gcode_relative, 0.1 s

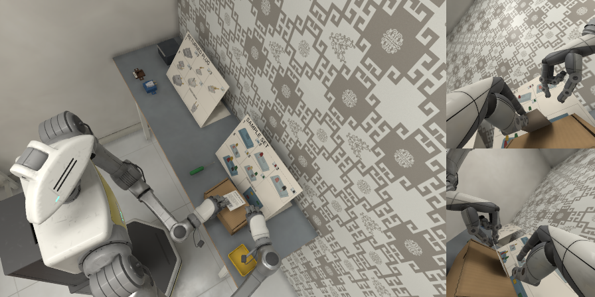R 572 -180 150, 20 64 -74, 22 71 67, 6, tips 16 34 134, 17 65 135, 6 47 80, -11 44 72. L 515 -102 145, 83 8 -55, -53 -22 -82, 0, tips 17 -39 133, 19 -51 134, 7 -48 68, -11 -47 60. Base. Camera 217 -390 1386, 29 37 -88, 87 -48 8

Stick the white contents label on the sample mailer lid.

T1 G91 G1 X0.6 Y1.0 Z0.1 A0.0 B0.0 C0.0 S5.9
T2 G91 G1 X-2.6 Y-0.1 Z-5.4 A0.0 B1.3 C0.0 S0.3
